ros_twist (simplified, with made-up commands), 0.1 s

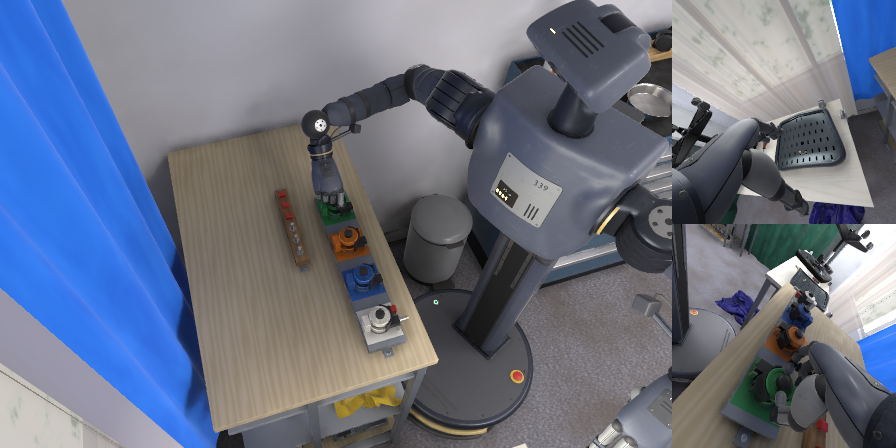R 238 -425 66, -1 0 -100, 41 91 -1, 16, tips 17 25 107, 18 68 108, 6 45 64, -10 42 58, -22 41 52. L 380 360 400, 0 0 -100, -100 0 0, 96, tips 15 12 123, 21 -106 124, 4 -106 125, -13 -107 122, -28 -104 102. Base. Camera 809 235 1199, -38 -43 -82, -75 66 0

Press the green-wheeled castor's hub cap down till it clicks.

right_twist: {linear: {x: 0.001, y: 0.000, z: 0.009}, angular: {x: 0.00, y: 0.00, z: 0.00}}
right_gripper: {position: 0.017}
right_thumb: {thumb_x: 0.000, thumb_y: 0.000, thumb_z: 0.000}
right_index: {index_x: 0.000, index_y: 0.000, index_z: 0.000}
right_middle: {middle_x: 0.000, middle_y: 0.010, middle_z: 0.012}
right_ring: {ring_x: 0.000, ring_y: -0.010, ring_z: 0.011}
right_little: {little_x: 0.000, little_y: 0.000, little_z: 0.000}
left_twist: {linear: {x: 0.000, y: 0.000, z: 0.000}, angular: {x: 0.00, y: 0.00, z: 0.00}}
left_gripper: {position: 0.096}
left_thumb: {thumb_x: 0.000, thumb_y: 0.000, thumb_z: 0.000}
left_index: {index_x: 0.000, index_y: 0.000, index_z: 0.000}
left_middle: {middle_x: 0.000, middle_y: 0.000, middle_z: 0.000}
left_ring: {ring_x: 0.000, ring_y: 0.000, ring_z: 0.000}
left_little: {little_x: 0.000, little_y: 0.000, little_z: 0.000}
cmd_vel: {linear: {x: 0.000, y: 0.000}, angular: {z: 0.00}}
